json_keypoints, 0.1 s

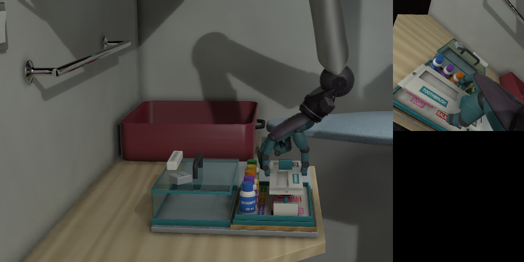R 383 164 106, 0 0 -100, 94 33 0, 67, tips 15 5 125, 24 87 126, 7 87 125, -10 42 56, -22 41 51. Base. Camera -86 1557 541, 44 -87 -23, -90 -44 -2
{"arm": {"points": [382.9, 163.8, 226.2, 341.7, 149.3, 106.3, 423.5, 178.2, 106.1], "thumb": [15.4, 5.2, 124.6], "index": [24.1, 86.8, 125.6], "middle": [6.7, 86.8, 125.4], "ring": [-10.3, 41.8, 56.2], "little": [-21.7, 41.2, 51.5]}, "base": [0.0, 0.0, 0.000]}

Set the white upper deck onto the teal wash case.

{"arm": {"points": [382.7, 164.7, 222.7, 348.3, 153.4, 102.8, 416.4, 176.7, 102.6], "thumb": [17.4, 27.2, 122.6], "index": [22.1, 76.8, 124.6], "middle": [6.3, 75.7, 124.1], "ring": [-10.4, 42.4, 55.5], "little": [-21.4, 41.7, 51.0]}}
